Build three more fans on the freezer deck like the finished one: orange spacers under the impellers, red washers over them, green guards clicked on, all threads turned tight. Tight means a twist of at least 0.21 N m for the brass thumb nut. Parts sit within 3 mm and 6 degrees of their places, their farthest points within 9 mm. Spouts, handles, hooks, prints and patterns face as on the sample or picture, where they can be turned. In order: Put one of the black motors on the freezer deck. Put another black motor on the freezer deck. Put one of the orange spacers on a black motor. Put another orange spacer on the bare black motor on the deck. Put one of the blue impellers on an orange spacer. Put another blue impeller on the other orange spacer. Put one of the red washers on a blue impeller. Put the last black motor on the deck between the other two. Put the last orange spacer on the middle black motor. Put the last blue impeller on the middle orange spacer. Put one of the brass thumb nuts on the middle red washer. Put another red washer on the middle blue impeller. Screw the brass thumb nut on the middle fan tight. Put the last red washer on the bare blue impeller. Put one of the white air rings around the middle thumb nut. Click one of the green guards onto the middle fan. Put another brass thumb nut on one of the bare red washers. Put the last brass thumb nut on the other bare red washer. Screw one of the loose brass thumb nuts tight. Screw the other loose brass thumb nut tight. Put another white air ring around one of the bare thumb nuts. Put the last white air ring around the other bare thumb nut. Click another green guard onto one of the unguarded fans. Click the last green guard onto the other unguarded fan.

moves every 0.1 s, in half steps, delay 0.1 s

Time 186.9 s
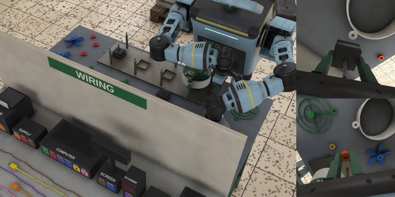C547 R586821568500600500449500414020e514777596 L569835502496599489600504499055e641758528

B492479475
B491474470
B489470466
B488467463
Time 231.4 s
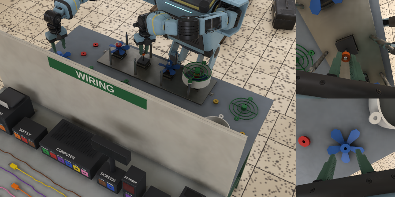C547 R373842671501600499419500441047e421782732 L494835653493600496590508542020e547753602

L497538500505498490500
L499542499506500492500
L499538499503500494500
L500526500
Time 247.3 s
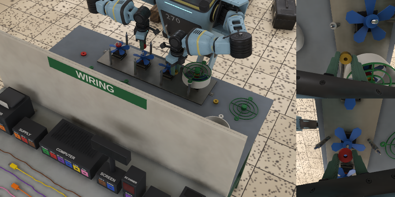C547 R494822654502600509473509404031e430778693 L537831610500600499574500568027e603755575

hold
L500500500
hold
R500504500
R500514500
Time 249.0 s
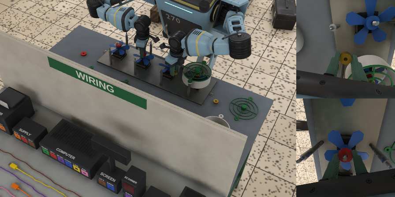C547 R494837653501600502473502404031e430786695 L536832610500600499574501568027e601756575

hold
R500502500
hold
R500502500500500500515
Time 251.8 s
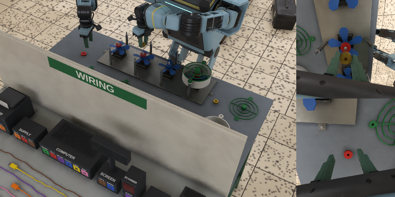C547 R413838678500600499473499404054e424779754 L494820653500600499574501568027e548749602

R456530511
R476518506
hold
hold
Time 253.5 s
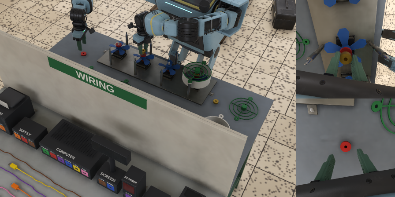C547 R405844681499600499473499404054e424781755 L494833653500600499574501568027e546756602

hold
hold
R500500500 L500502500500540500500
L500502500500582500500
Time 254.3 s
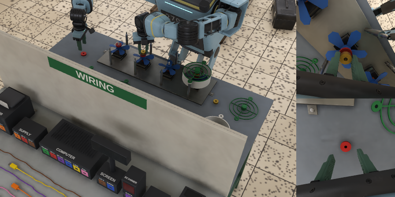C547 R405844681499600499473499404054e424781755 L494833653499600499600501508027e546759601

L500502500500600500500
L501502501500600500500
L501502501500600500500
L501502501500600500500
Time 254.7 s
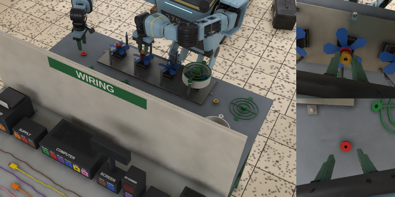C547 R405844681499600499473499404054e424780755 L494834653500600500578500437027e546761600

L500502500500598500500
L500502500499598501500e499502501
L500502500499600501500
L501502499500600500500
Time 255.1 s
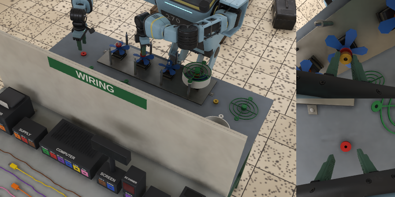C547 R405844681499600499473499404054e424780755 L494834653500600499515499401027e546763599

L501502499500600500500
L501502499499592501500
L500502500500558500500
hold
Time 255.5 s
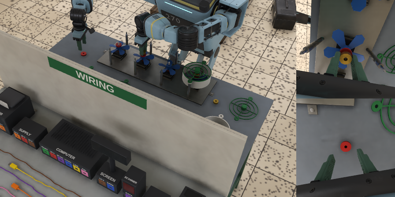C547 R405844681499600499473499404054e424780755 L494834653500600499445499417027e546765599

hold
hold
L501502499500500500510
L501502499500500500507
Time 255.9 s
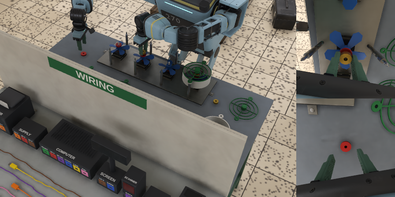C547 R405844681499600499473499404054e424780755 L494834653500600499437500422027e546765599

L499500499
hold
L500500500500474500500
L500500500500430500500
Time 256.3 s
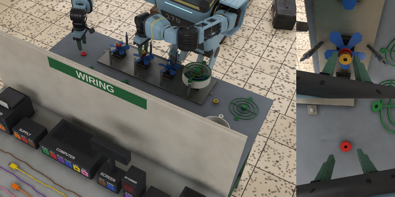C547 R405844681499600499473499404054e424780755 L494834653500600499437500422037e546765599

L500500500500402500500e498486504
L500500500500392500500
L500500500500390500500
L501500501500392500500
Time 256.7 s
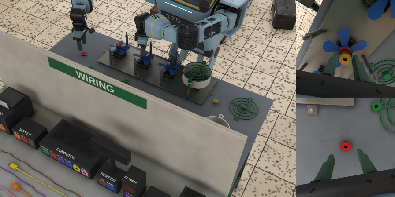C547 R405844681499600499473499404054e424780755 L494834653500600499497499400034e546763599

L500498500500392500500
L500500500500390500500e498486504
L500500500500390500500
L500500500500392500500
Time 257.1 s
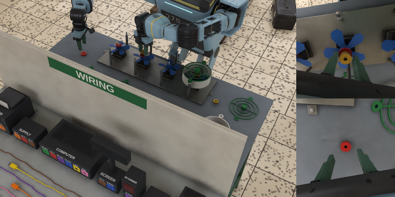C547 R405844681499600499473499404054e424780755 L494834653500600499571499430034e546761600

L500500500500392500500
L500500500500390500500e500486503
L501500501500390500500
L501500501500392500500
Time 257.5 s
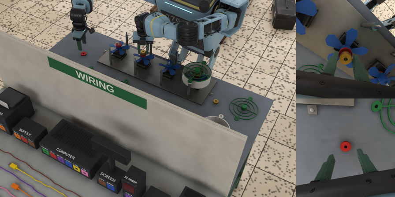C547 R405844681499600499473499404054e424780755 L494834653500600499600500504034e546759601

L500498500500392500500e500482506
L500500500500390500500
L500500500500390500500
L500500500500392500500
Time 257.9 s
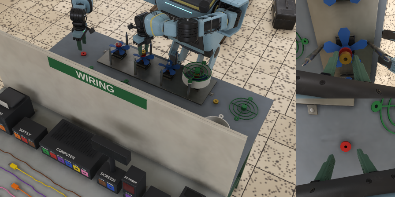C547 R405844681499600499473499404054e424780755 L494834653500600499565501576034e546756602

L500500500500392500500e500478508
L500500500500390500500
L500500500500390500500
L500500500500392500500
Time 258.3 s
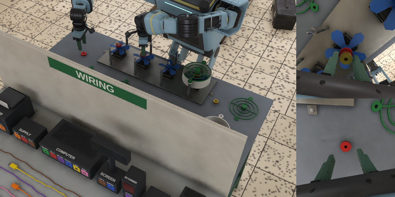C547 R405844681499600499473499404054e424780755 L494834653500600499488501599034e546752603

L500500500500392500500
L500500500500390500500
L500500500499390499500e498468518
L500500500499392499500
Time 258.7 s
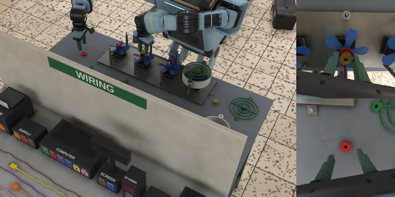C547 R405844681499600499473499404054e424780755 L494834653500600500419500559034e546748605

L500500500500392500500
L500500500500390500500
L501500499500414500500
L500500500500460500500
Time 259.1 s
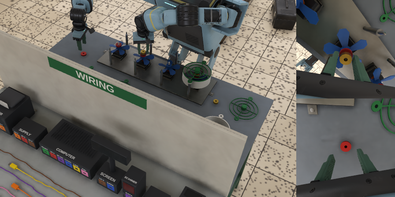C547 R405844681499600499473499404054e424780755 L494834653500600499402500481034e545741610

L501500501500490500500
L500500500
L500500500500502500483
hold
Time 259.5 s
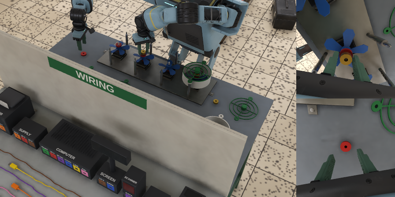C547 R405844681499600499473499404054e424780755 L494833653499600499407499463034e545740611

L500500500500500500500
hold
L500500500500524500500
L500500500500568500500
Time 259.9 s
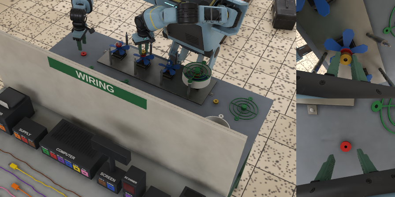C547 R405844681499600499473499404054e424780755 L494833653499600499407499464025e545740611

L500500500500600500500
L500500500500608500500
L500500500500608500500
L500500500500610500500
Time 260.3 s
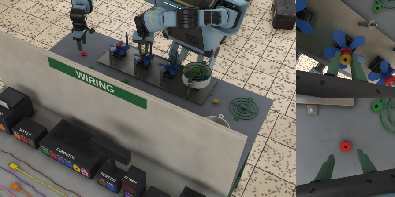C547 R405844681499600499473499404054e424780755 L494834653500600499404500527025e545745607

L500500500500610500500
L500498500500610500500
L500498500500610500500e503518489
L500498500500608500500
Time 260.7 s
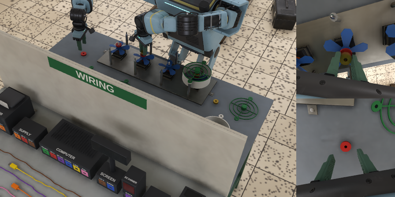C547 R405844681499600499473499404054e424780755 L494834653500600499455501589025e545751604

L500498500500608500500
L501498499500610500500
L501498499500610500500e503514492
L500498500500610500500
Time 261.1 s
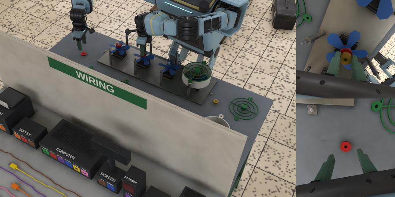C547 R405844681499600499473499404054e424780755 L494834653499600499534501594025e546755602

L500498500500610500500
L500498500500610500500
L500498500500610500500e500508497
L500498500500610500500
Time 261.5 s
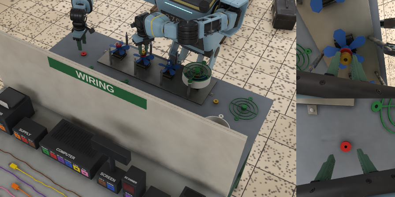C547 R405844681499600499473499404054e424780755 L494834653499600499592501538025e546759600

L500498500500608500500
L500498500500608500500
L500498500500610500500
L500498500500610500500e500504500
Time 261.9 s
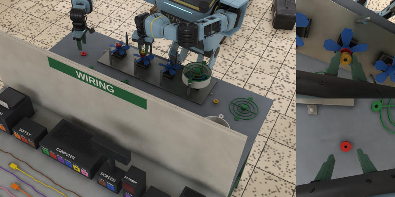C547 R405844681499600499473499404054e424780755 L494834653500600499591500459025e546761600

L500498500499610501500
L499498501499610501500
L500498500500610500500
L500498500500610500500
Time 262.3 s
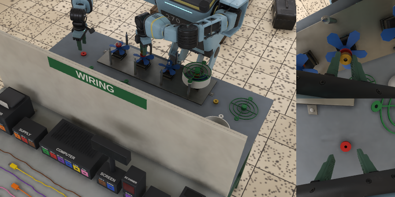C547 R405844681499600499473499404054e424780755 L494834653500600499531499405025e546763599

L500498500500610500500
L500498500500610500500
L500498500500584500500e500498500
L500498500500540500500
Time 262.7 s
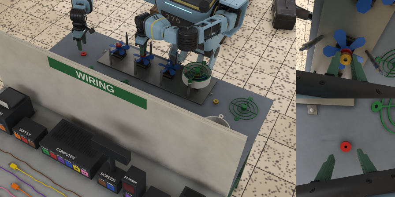C547 R405844681499600499473499404054e424780755 L494834653500600499451499413025e546766599

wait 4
L500496500
hold
hold
L500496500500500500510
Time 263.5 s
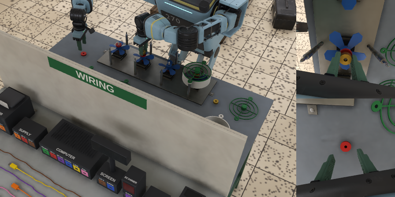C547 R404844681499600499473499404054e424780755 L494834653500600499437499423025e546765599

L500496500500500500509
hold
hold
L500500500500476500500
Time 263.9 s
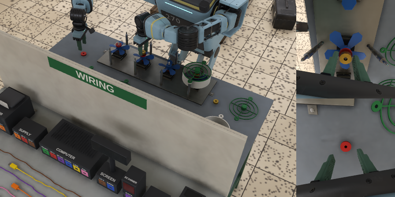C547 R405844681499600499473499404054e424780755 L494833653500600499437499423034e546765599

L500500500500432500500
L500500500500402500500
L501502501500392500500
L501500501500392500500
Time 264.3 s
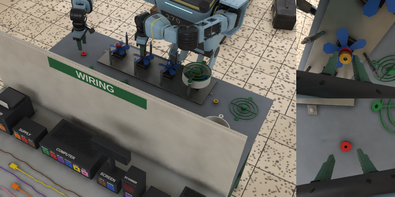C547 R405844681499600499473499404054e424780755 L494833653500600499485499401034e546764599

L500500500500392500500e498486504
L500500500500390500500
L500500500500390500500
L500500500500392500500
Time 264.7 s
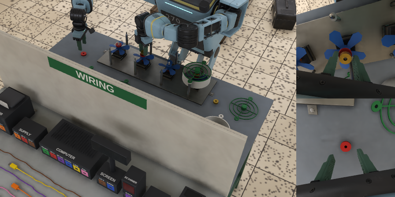C547 R405844681499600499473499404054e424780755 L494834653500600499562499422034e546762600

L500500500500392500500e498486504
L500500500500390500500
L500500500500390500500
L500500500500392500500
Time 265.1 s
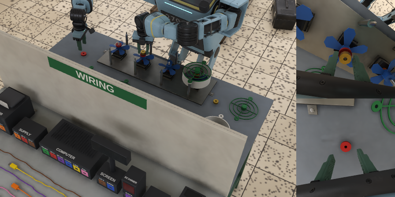C547 R405844681499600499473499404054e424780755 L494834653500600499600500492034e546760600

L500500500500392500500e498482507
L500500500500390500500
L500500500500390500500
L500500500500390500500
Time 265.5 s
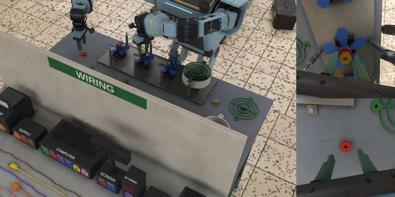C547 R405844681499600499473499404054e424780755 L494834653500600499573500568034e546757602

L500500500500390500500
L500500500500392500500
L500500500499392501500e500478508
L500500500499392501500
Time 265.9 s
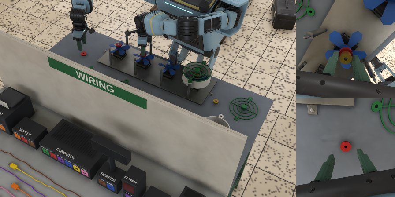C547 R405844681499600499473499404054e424780755 L494834653500600499500501600034e546754602

L501500501500390500500
L500500500500390500500e498476513
L500500500500392500500
L500500500500392500500
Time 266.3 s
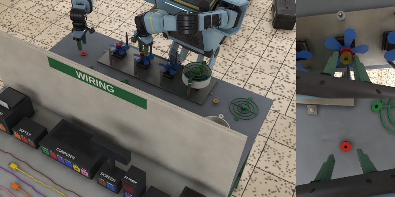C547 R405844681499600499473499404054e424780755 L494834653500600499427500568034e545749605

L501500499500390500500
L500500500500390500500e497472517
L501500501500392500500
L500500500500416500500
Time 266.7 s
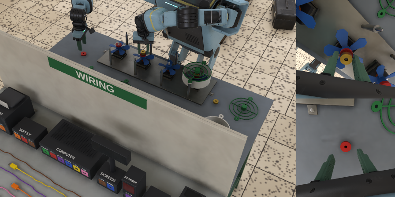C547 R405844681499600499473499404054e424780755 L494834653500600499400499493034e545744608

L500500500500458500500
L500500500
hold
L500500500500502500483
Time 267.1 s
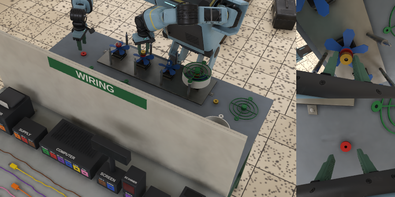C547 R405844681499600499473499404054e424780755 L494834653499600499406499465034e545741610

hold
hold
hold
L500500500500524500500
